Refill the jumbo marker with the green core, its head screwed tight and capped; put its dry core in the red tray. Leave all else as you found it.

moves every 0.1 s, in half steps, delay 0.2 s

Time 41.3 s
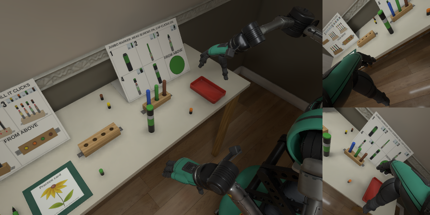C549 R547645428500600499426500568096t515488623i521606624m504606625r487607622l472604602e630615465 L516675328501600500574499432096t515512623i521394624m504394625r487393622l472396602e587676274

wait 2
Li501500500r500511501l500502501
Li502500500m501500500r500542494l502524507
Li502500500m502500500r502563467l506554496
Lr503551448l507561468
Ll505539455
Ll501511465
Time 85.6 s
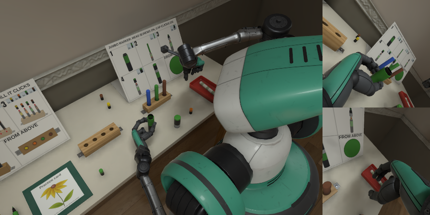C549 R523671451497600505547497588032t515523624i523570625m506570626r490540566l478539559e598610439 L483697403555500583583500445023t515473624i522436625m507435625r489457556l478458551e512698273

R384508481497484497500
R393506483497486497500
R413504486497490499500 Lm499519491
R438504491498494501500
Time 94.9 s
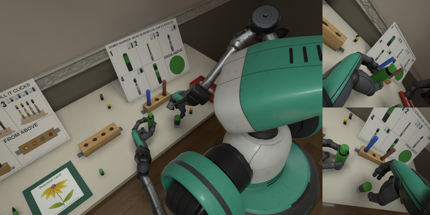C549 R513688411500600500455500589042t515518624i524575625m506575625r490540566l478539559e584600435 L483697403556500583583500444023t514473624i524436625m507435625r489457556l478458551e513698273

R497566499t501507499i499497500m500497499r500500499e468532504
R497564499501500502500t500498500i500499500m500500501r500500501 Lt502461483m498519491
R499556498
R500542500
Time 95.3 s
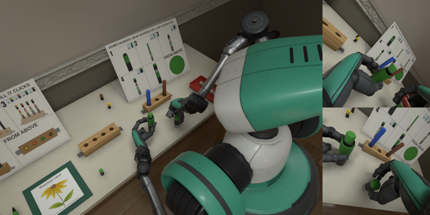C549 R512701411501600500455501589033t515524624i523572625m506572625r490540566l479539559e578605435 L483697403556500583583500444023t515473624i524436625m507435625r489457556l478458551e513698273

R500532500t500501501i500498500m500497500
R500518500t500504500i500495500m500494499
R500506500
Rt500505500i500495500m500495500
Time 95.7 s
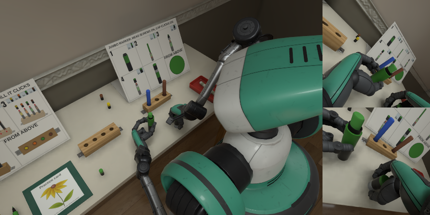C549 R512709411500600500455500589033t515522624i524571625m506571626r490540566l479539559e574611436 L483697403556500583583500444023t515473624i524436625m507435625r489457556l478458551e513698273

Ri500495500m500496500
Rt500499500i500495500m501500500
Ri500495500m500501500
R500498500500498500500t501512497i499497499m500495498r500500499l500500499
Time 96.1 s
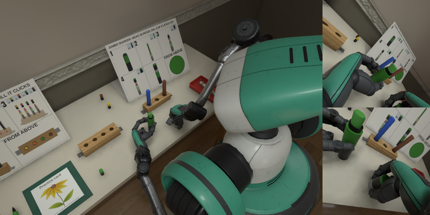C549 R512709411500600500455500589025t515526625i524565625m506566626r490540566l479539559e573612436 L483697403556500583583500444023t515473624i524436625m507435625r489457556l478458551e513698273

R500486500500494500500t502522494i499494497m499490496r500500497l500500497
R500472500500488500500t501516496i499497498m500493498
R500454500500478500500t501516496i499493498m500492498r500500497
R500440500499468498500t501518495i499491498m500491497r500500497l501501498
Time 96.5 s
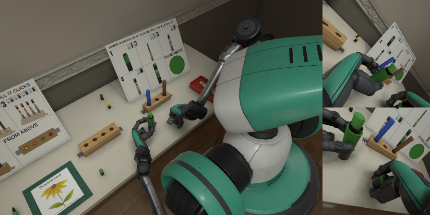C549 R512707411500600500453500588022t516528624i524564625m506566625r490540564l479539558e574611436 L483697403556500583583500444023t515473624i524436625m507435625r489457556l478458551e513698273

R500420500499462498500t501519494i499490497m500489496l501501498e577460502
R498404501500458500500r500500497l501501498e595468502
R494396500498458501500r500500497l500500498
R482398497498458501500t502522493i498490497m499488495l500500498 Lt503461482m498520490
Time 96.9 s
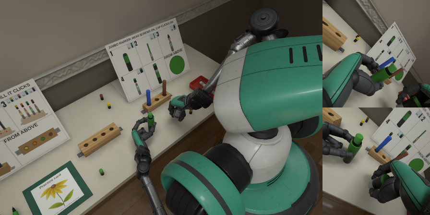C549 R512693410500600500433500574021t516528624i524564625m506566625r490540561l479540555e585603436 L483697403556500583583500444023t515473624i524436625m507435625r489457556l478458551e513698273

R455414490499456498500t502524492i498489497m499487495r500501497l500500498
R427436484499456498500t502527490i498487496m499486494l500501498
R406466478500456500500
R402490478500456500500r499501499
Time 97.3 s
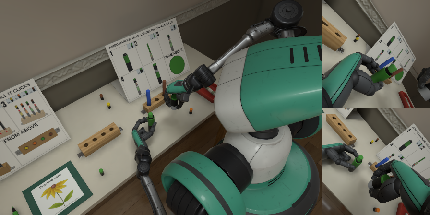C549 R506673409500600500413500550021t516528624i524564625m506565625r490541558l479540552e599596434 L483697403556500583583500444023t515473624i524436625m507435625r489457556l478458551e513698273

R413504478498460501500l500501499e430504493
R429510483499464503500
R456518489501474502500r500501499
R480524496500484500500
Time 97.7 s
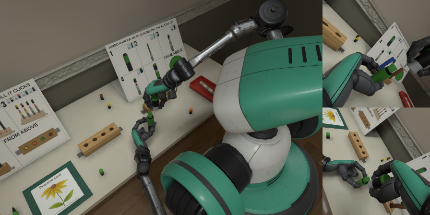C549 R487671404501600500402501522021t516529624i524563625m506565625r490542557l478542551e586595433 L483697403556500583583500444023t516473624i524436625m506436625r489457556l478458551e513698273

R494518500500492500500
hold
hold
R500502500
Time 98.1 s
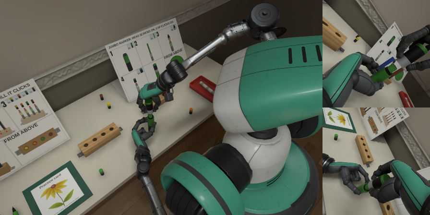C549 R483674403501600500401500511021t516529624i524563625m506565625r490542556l478542551e580597433 L483697403555500583583500445023t516473624i524436625m506436625r489457556l478458551e513698273

hold
R500504500501500502500
R502506499501500504500
R504510499502500506500
R504512499502500506500
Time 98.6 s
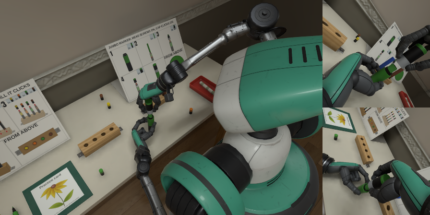C549 R483675403500600501401500511021t516529624i524563625m506565625r490542556l478542551e580598433 L483697403556500583583500444023t516473624i524436625m506436625r489457556l478458551e513698273

R502518499
R499524498
R499526498499500498500
R498522501499500496500
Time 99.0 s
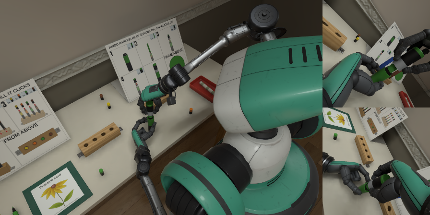C549 R483677403496600502401496511021t516529624i524563625m506565625r490542556l478542551e581599434 L483697403556500583583500444023t515473624i524436625m506435625r489457556l478458551e513698273

R499516503499500496500
R499510503497502497500
R500508500497520497500
R500508500499542498500e476494491
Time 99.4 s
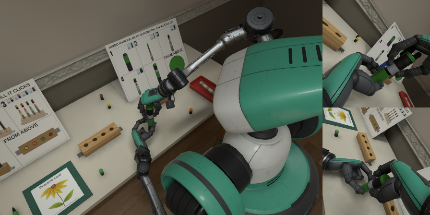C549 R483682403498600501401498511020t515529624i525563625m505565625r490542556l478542551e579601434 L483697403555500583583500445023t516473624i524436625m506435625r489457556l478458551e513698273

R498508501499574498500e453488480
R498506501499604498500
R498506501502618499500
R498506501502622499500
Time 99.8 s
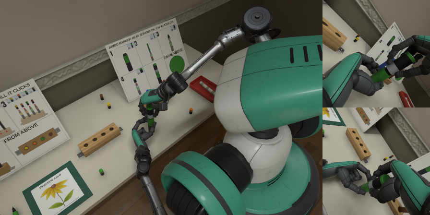C549 R483682403499600499408500539020t515528624i525563625m505565625r490542556l478542551e574600432 L483697403556500583583500444022t516473624i524435625m506435625r489457556l478458551e513698273

R499506503502622499500
R499506503502622499500e412522443
R499506503502620499500
R498504501502620499500e434554459
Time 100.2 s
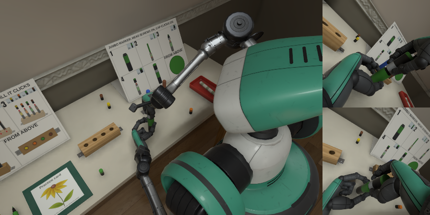C549 R483682404499600499470500595020t515528624i525562625m505565625r490542556l478542551e556601423 L483697403556500583583500444022t516473624i524435625m506435625r489457556l478458551e513698273

R497504499500620500500t505527490i497488495r500501500e447596480
R500504500500620500500e459600484
R503506503499622498500e466560473
R503506501500622500500e473520469
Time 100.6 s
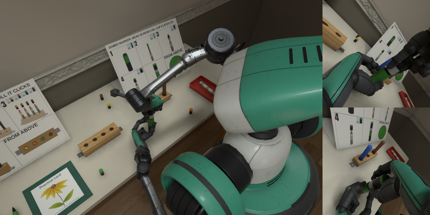C549 R482683404499600501552500585020t514528624i524562625m505565625r490542556l478542551e543612415 L483697403555500583583500445022t516473624i524435625m506435625r489457556l478458551e513698273

R500504500500620500500e482512478
R500504500500620500500
R502504499499620503500
R503504501499620503500
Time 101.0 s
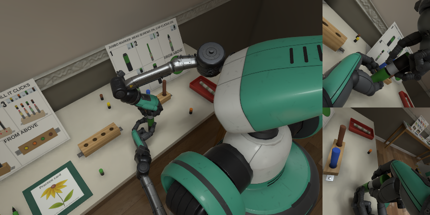C549 R483683404500600501599500515021t516528624i524563625m505565625r490543556l478542551e537620410 L483697403556500583583500444022t516473624i524435625m506435625r489457556l478458551e513698273

R502506499498622501500
R502506499500622500500
R502506499501622502500t502526491
R502506499499622503500
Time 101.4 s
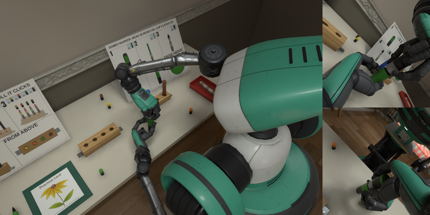C549 R483683404500600501576500435020t516528624i524563625m505565624r490543556l478542551e542624417 L483697403556500583583500444022t516473624i524436625m506435625r489457556l478458551e513698273

R502506499499622503500
R499506498498622501500e604476554
R499506498499620503500
R499506498499616503500t501527490
